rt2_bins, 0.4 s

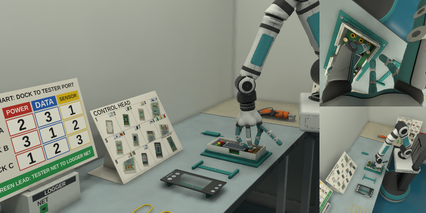R 341 115 82, -13 -3 -99, 59 80 -11, 36, tips 0 -27 147, 113 -37 129, 15 21 147, -15 21 147, -112 -36 129. Base. Camera 204 1581 616, 33 -91 -25, -94 -34 -3

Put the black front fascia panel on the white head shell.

0 143 154 129 130 124 138 140 128 117 128 128 128 128 134 137 128 122 137 128 128 128 128 128 128 128
